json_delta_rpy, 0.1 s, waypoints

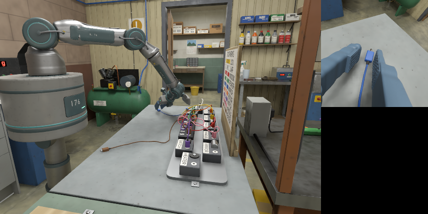R 440 526 896, -54 61 -58, 75 66 0, 27. Base. Camera 735 -749 1237, -22 94 -25, 97 22 -2

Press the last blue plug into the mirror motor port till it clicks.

{"arm": {"position": {"x": -3.0, "y": 4.3, "z": -5.9}, "rotation": {"roll": 0.2, "pitch": 0.1, "yaw": -0.9}}, "base": {"forward": 0.1, "left": 0.1, "turn_left": 0.0}}
